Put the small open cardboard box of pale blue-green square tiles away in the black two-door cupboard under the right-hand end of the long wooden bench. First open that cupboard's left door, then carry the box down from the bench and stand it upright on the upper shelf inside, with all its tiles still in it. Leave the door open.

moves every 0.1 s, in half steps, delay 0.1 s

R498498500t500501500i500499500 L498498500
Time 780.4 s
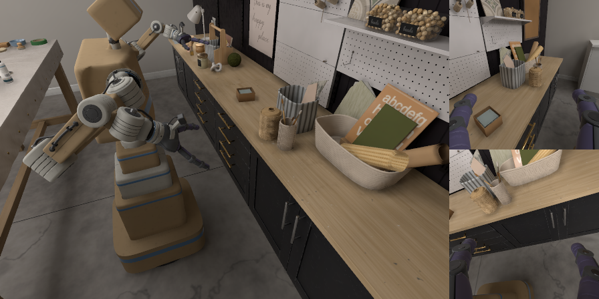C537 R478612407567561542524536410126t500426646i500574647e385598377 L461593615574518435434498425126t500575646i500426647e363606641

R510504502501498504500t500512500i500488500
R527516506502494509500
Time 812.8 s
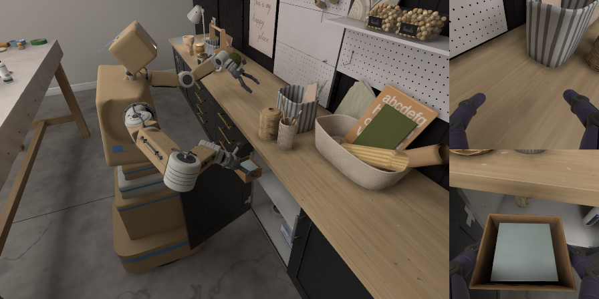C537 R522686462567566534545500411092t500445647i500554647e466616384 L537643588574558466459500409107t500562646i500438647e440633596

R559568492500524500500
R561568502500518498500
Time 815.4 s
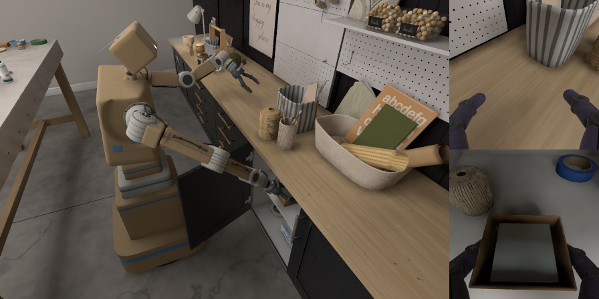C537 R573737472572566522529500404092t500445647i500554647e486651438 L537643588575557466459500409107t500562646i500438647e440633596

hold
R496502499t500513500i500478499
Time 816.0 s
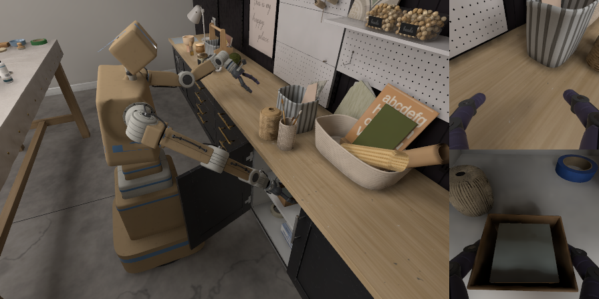C537 R574738472572566522529500404097t500442646i500556646e485652439 L537643588574558466459500409107t500562646i500438647e440633596

Rt500486500i500514500
Rt500489500i500514500
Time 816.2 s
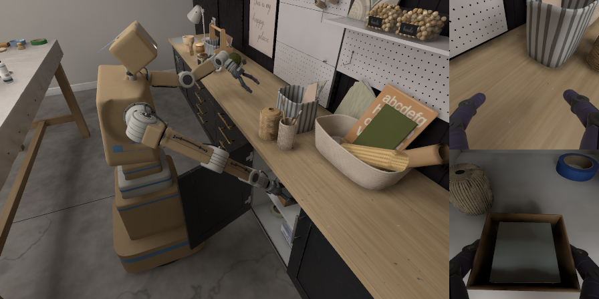C537 R574738472571566522529500404103t500439647i500559647e485652440 L537643588574558466459500409107t500562646i500438647e440633596

R494492499i500508500
R483488494t500500499
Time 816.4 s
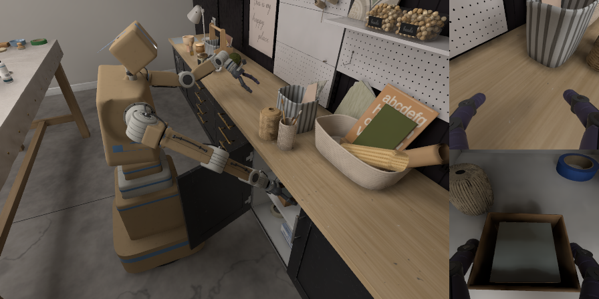C537 R573738472571566522529500404123t500430646i500570647e485652440 L537643588575558466459500409107t500562646i500438647e440633596

R468484489t500501500
R448476483i500499500
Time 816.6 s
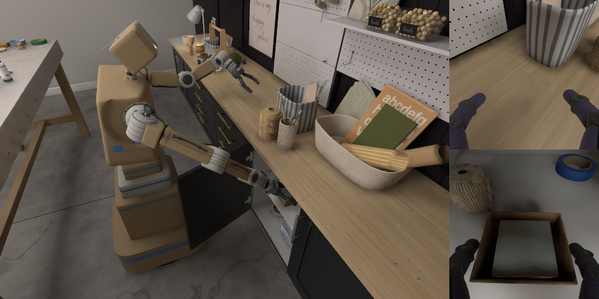C537 R571737471572566522529500404123t500430646i500570647e486650437 L537643588574557466459500409107t500562646i500438647e440633596

R435470480500500500500
R427470477
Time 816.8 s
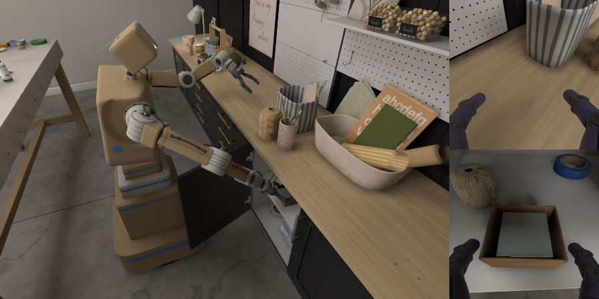C537 R565735469572566522529500404122t500430646i500569647e487646430 L537643588574557466459500409107t500562646i500438647e440633596

R424474474500500500500
R416484470
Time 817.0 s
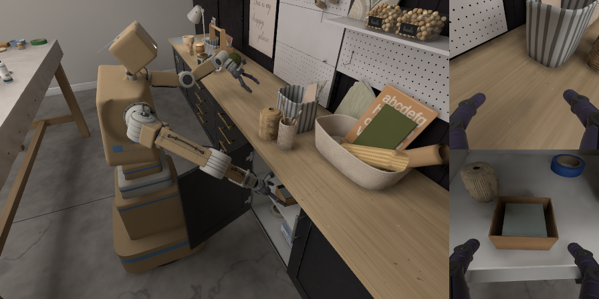C537 R557732466572566522529500404122t500430646i500569647e487642421 L537643588574557466459500409107t500562646i500438647e440633596

R415492468
R425496470
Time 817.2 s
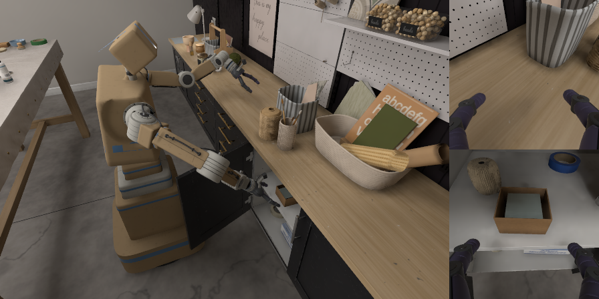C537 R548730463572566521529500404122t500430646i500569647e485639414 L537643588574557466459500409107t500562646i500438647e440633596

R445498478
R471498490
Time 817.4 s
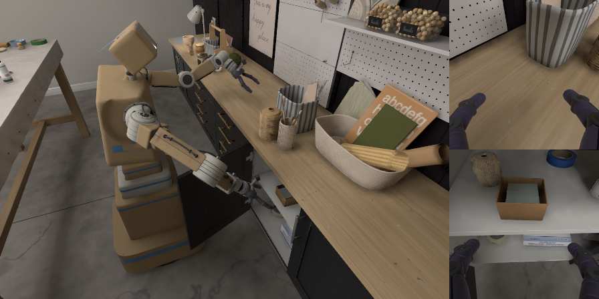C537 R540730460572566522529500404122t500430646i500569647e482638408 L537643588574557466459500409107t500562646i500438647e440633596

R491498496
hold
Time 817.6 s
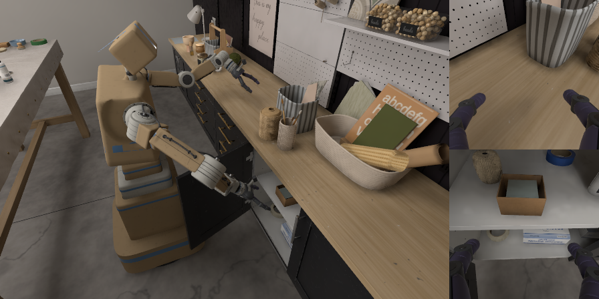C537 R539730459572566522529500404122t500430646i500569647e482638407 L537643588574558466459500409107t500562646i500438647e440633596

hold
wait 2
R497496504
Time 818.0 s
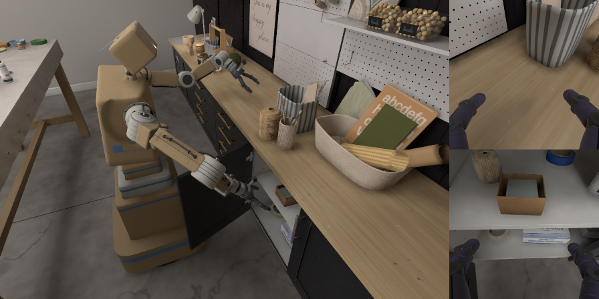C537 R539731459572566522529500404122t500430646i500569647e482638407 L537643588574558466459500409107t500562646i500438647e440633596

hold
hold
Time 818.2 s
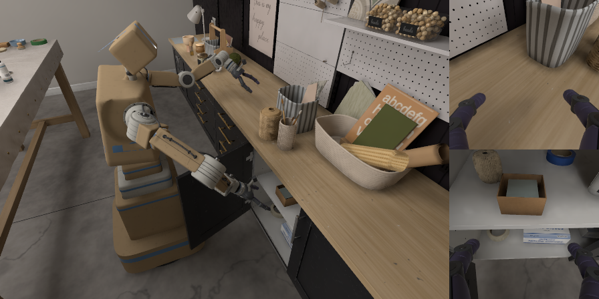C537 R539731459572566522529500404122t500430646i500569647e482638407 L537643588574558466459500409107t500562646i500438647e440633596

hold
hold
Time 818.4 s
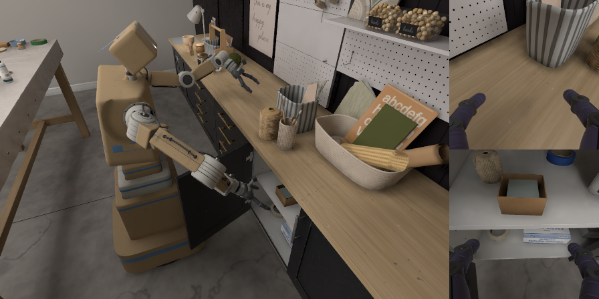C537 R539731459572566522529500404122t500430646i500569647e482638407 L537643588574558466459500409107t500562646i500438647e440633596

hold
hold
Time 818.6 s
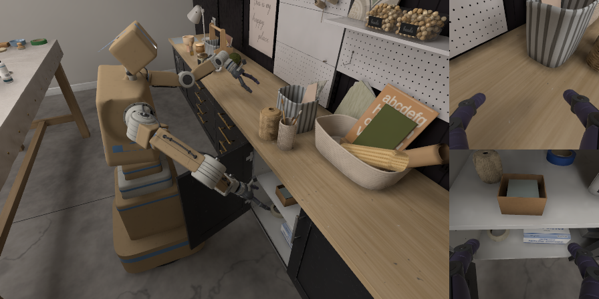C537 R539731459572566522529500404122t500430646i500569647e482638407 L537643588574558466459500409107t500562646i500438647e440633596

hold
hold
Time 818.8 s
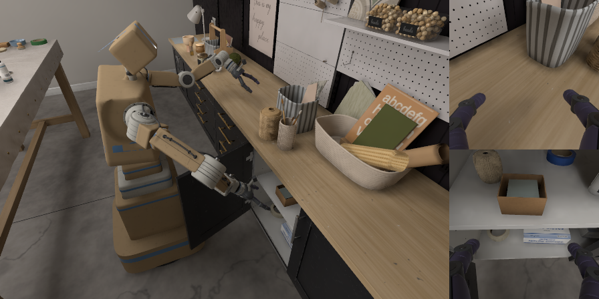C537 R539731459572566522529500404122t500430646i500569647e482638407 L537643588574558466459500409107t500562646i500438647e440633596

hold
hold
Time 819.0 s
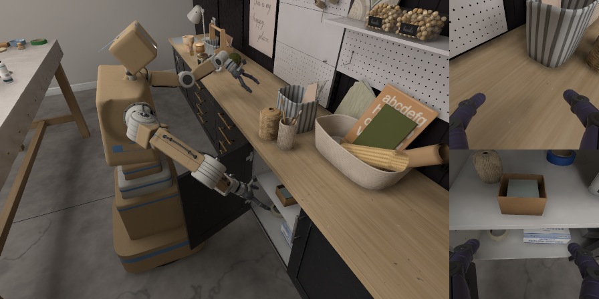C537 R539731459572566522529500404122t500430646i500569647e482638407 L537643588574558466459500409107t500562646i500438647e440633596

done
